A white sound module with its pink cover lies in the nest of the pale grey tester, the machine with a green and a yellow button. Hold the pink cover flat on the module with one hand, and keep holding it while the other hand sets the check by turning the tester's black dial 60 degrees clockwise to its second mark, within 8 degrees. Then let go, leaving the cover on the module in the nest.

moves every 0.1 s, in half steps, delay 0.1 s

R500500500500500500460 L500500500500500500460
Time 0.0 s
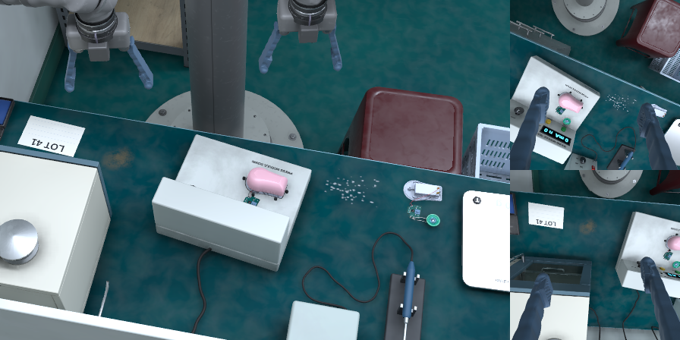C560 R446815471500600500600500507124e370771498 L533825491500600500600500507124e611775517

R506506498500502502460 L498506494498500502460
R516514492498504502460 L496514486496502504460
R538532485496508506500 L493530470494506510460
R560550475494512508460 L487548452490508516460
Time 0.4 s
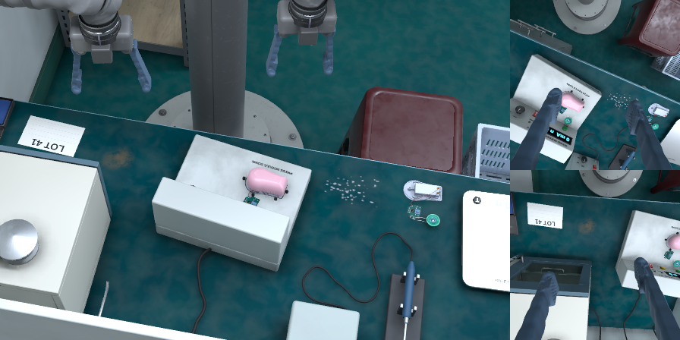C560 R448817470499600500600501505095e371771497 L533827489499600499600502507084e611776517

R579568467492516512460 L483564438486510520460
R589580464490518514472 L481574430482512522460
R591584462488518514500 L477578428480512524460
R591588462488518514500 L475580428480512526460
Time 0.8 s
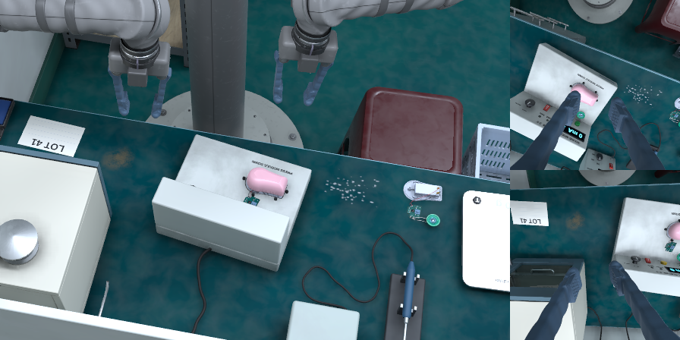C560 R461829465491600496600509496041e384774487 L529838478487599491599513499036e613785518

R587592462488518514500e611544450 L473582429480512526474e504590524
R583596462488520514500e611550458 L471582431480514526500
R575600461488520514500e607542468 L469584435480514526500
R567602461488518514500e602532476 L467584439480512526500
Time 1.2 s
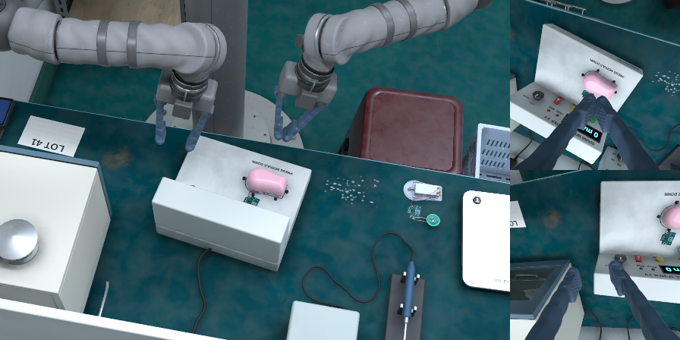C560 R477845458481598491597517483041e404781478 L525852466471594482596527489000e613800522

R551600465488516512500e586520484 L467578447480510524500
R533592473490514510500 L469568459482510520500
R512572480492512506500 L473552471486508514500
R500550488494508504500e520518498 L480536482490504510500
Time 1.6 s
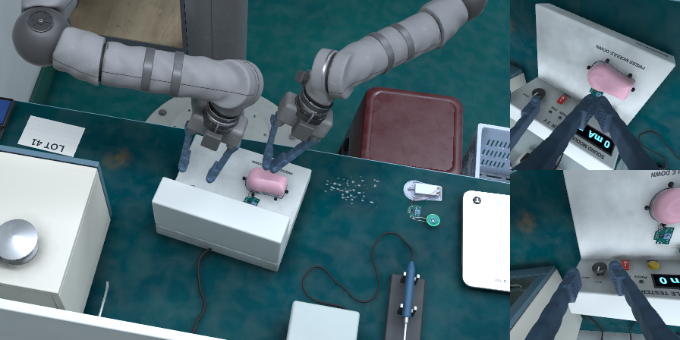C560 R485862452472595488593524472041e421786474 L519866457458587476590538479000e612814526

R496528492e506506500 L486520490494502506500
R498514498
hold
L500500500
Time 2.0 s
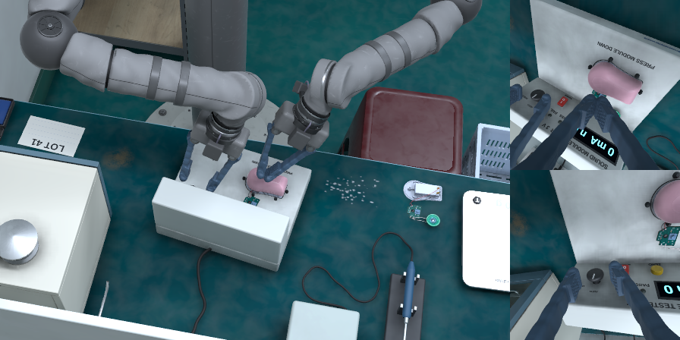C560 R485868451470595486592524469041e424788474 L517870456454585473589540477000e610818527

hold
hold
R498504500 L500508500
R496512498 L500518502
R492520498 L500526502
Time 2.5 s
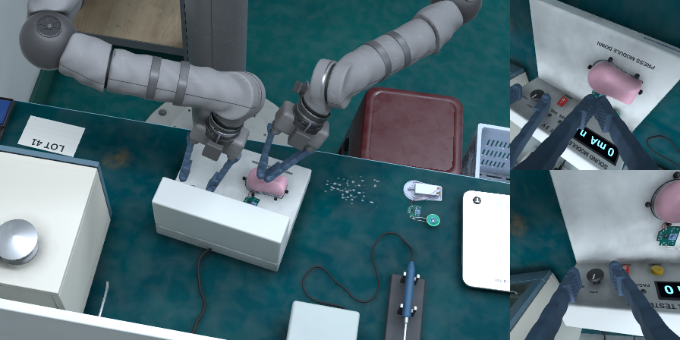C560 R485868451471595486592524469041e423788474 L517870456454585473589540477000e610818527

R490526496 L500526502500500502500
R490526496 L498522502
R492524496 L500518500
R494518498 L500514500
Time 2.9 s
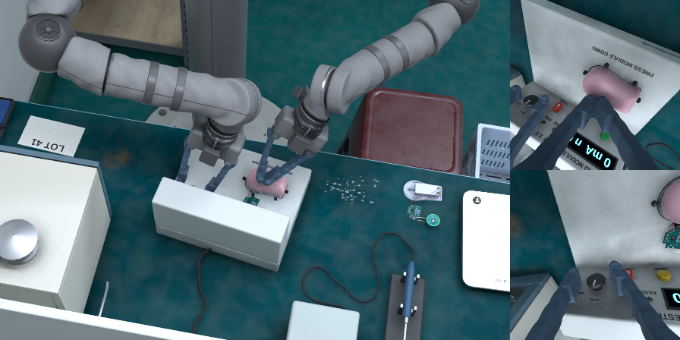C560 R483872450471595486592524469041e422791474 L517874456453584473588541477000e610820529

R496514498 L500514500
hold
hold
L500512502
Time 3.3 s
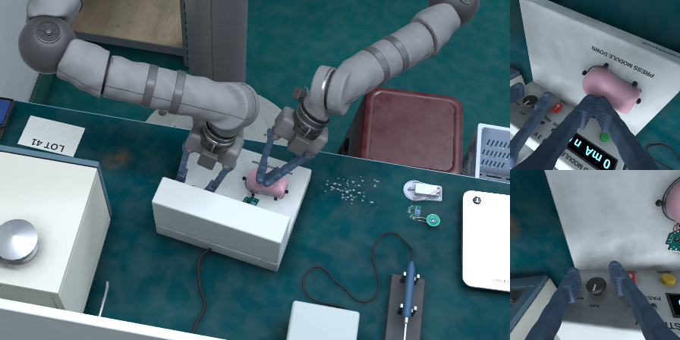C560 R482874450471595486592524469041e422792474 L517875456453584473588541477000e610821529

hold
hold
hold
hold
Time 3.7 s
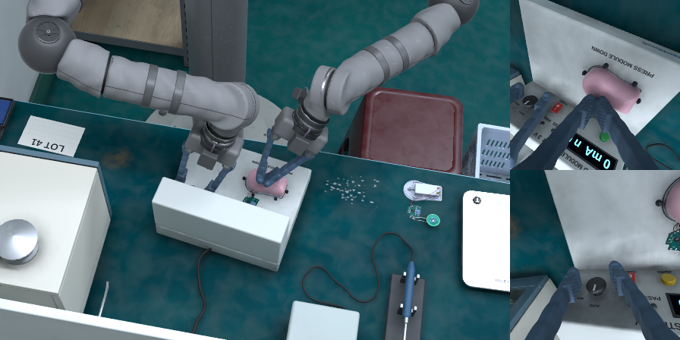C560 R482874450471595486592524469041e422792474 L517875456453584473588541476000e610821529

R500500500500500500480
hold
hold
hold
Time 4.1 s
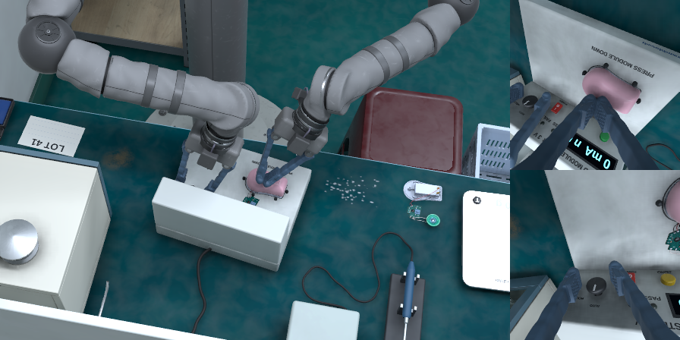C560 R482874450471595486592524469035e422792474 L517875456453584473588541476000e610821529

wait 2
R500500498498500500500
R500500498498500496500
R500500498494500488500e472498503
R502502498492500476500e446502509
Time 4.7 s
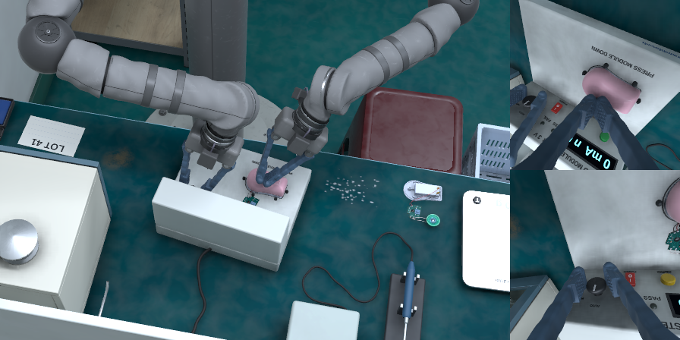C560 R482874450471595486592523469025e422792474 L517875456453584473588541476000e610821529

R504502498489500466500
R504500498487500460500
R504500496485500458500
R504498496485500458500
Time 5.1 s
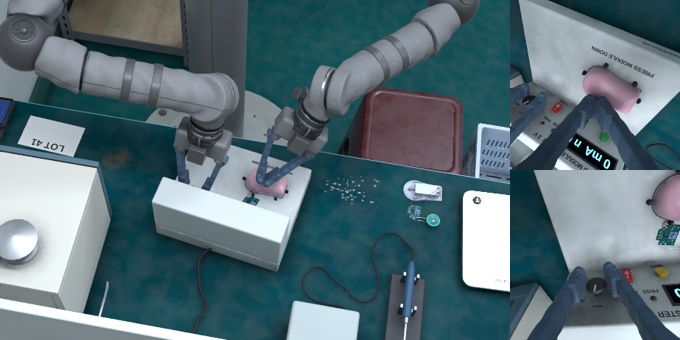C560 R483875450489597480595504468025e410794477 L517875456453584473588541476000e610821529

R504498498485500456500
R504498498487500456500
R504498498485500456500
R504498498485502456500
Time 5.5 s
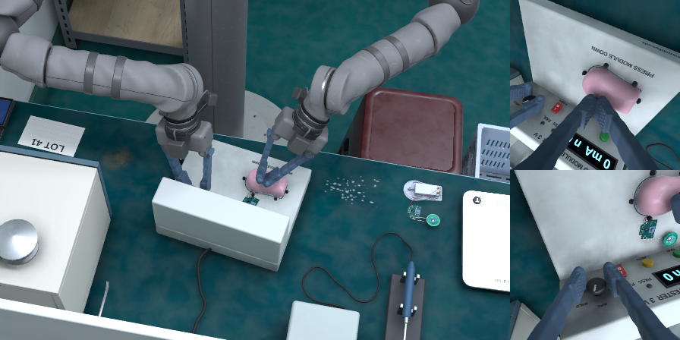C560 R484875450515594471592476470024e393802485 L517875456453584473588541476000e610821529

R504496498485502456500
R504496498487500456500
R504496498487500458500
R502496498487500460500e449542567
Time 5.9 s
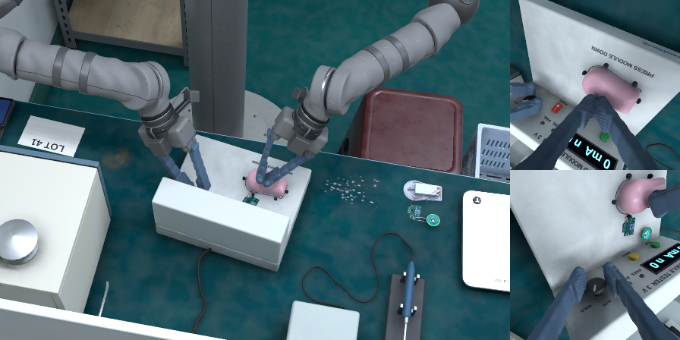C560 R485874449540584463582449473025e379809497 L517875456453584473588541476000e610821529

R502496498487500466500
R500498498490500476500
R500498500494500486500
hold
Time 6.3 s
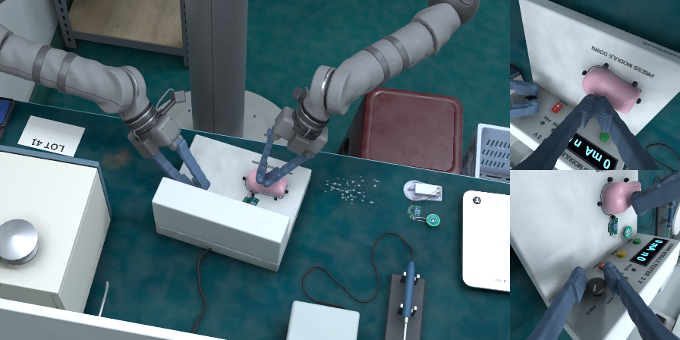C560 R485874449557570457568430477024e371815507 L517875456453584473588541476000e610821529

hold
hold
R498498500500500500519
hold
hold
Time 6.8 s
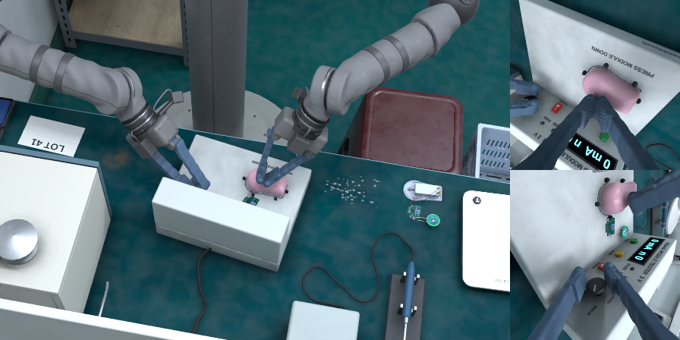C560 R485874449559568457566428478024e370816508 L517875456453584473588541476000e610821529

hold
hold
hold
R500502502 L500508502
R502500508 L502500502
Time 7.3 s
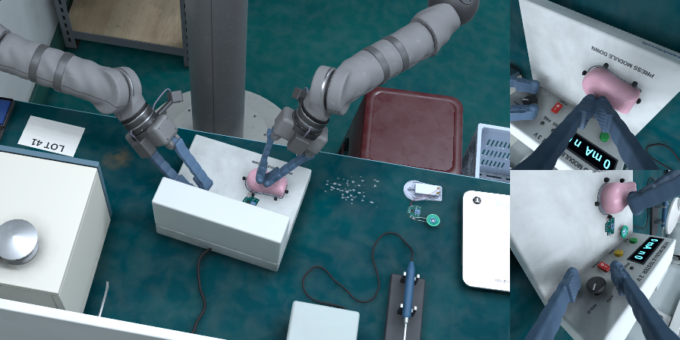C560 R485873449559568456566428478043e370816508 L517875456453584473588541476000e610821529

R502494518502498498527 L502488502502500500540
R503486534504496498500 L504464502502500500540
R503474550506492498500 L506438500500500500540
R507460568508490498500 L510416500500500500540
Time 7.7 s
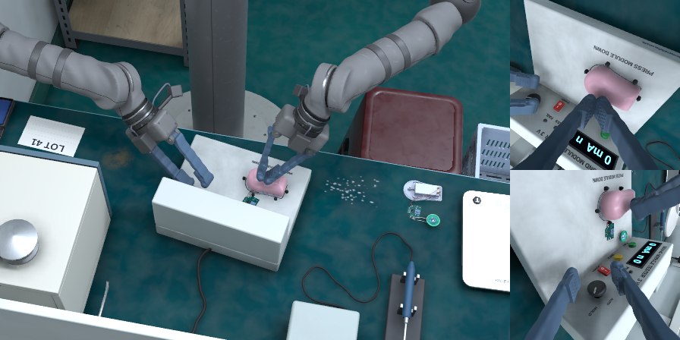C560 R485872453560568458566428478053e369815509 L517871456454584473588541477006e610820528

R509446578510490496500 L514408502500500500540e518458492
R512434582510490496500 L520404502500500500530e520456494
R513430576510490496500 L524412504
R511440560508492498500 L520432504
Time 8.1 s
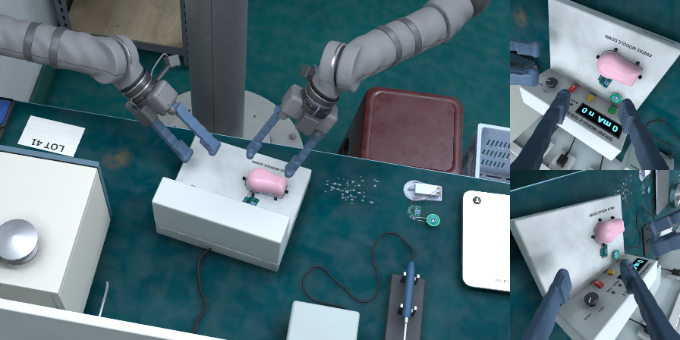C560 R487862466564569465566428478070e365811511 L520855456454584473588541477070e613812527

R507458542506494498500 L514456502
R506478522 L508478500
hold
hold
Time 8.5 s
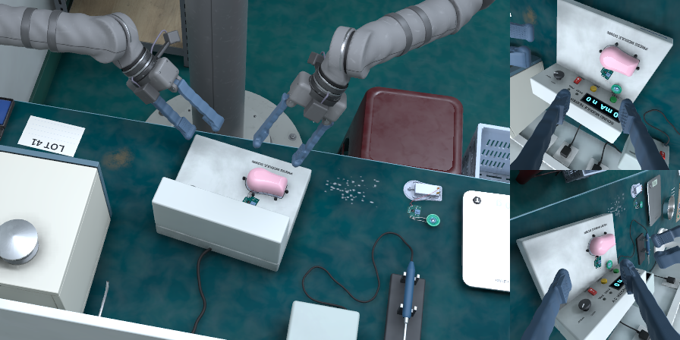C560 R488855473565569469566428478070e364807511 L522848457454584473588541477070e616807527

hold
R500500500
hold
hold
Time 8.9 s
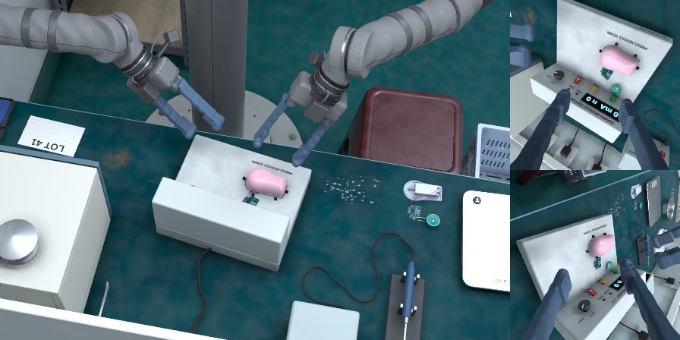C560 R488855474566569470566428478070e364807511 L523848457454584473588541477070e616807527

hold
hold
hold
hold
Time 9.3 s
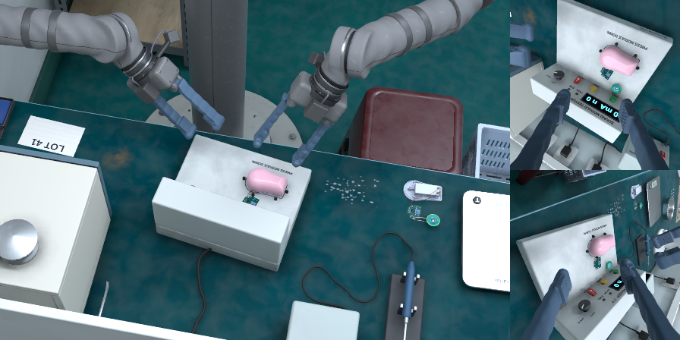C560 R488855474566569470566428478070e364807511 L522848457454584473588541477070e616807527

done
